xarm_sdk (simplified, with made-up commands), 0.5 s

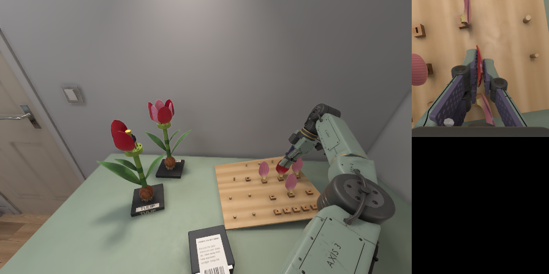R 845 -194 131, -7 34 -94, 99 12 -3, 7. Base. Head 14 31. Camera 244 22 590, 83 21 -52, 24 -97 0
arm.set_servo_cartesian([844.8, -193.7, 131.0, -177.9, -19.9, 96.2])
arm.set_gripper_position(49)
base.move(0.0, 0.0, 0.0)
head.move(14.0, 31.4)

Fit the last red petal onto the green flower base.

arm.set_servo_cartesian([826.8, -143.8, 221.9, -192.9, -17.2, 131.1])
arm.set_gripper_position(50)
base.move(-0.1, -0.1, 0.0)
head.move(13.8, 31.5)
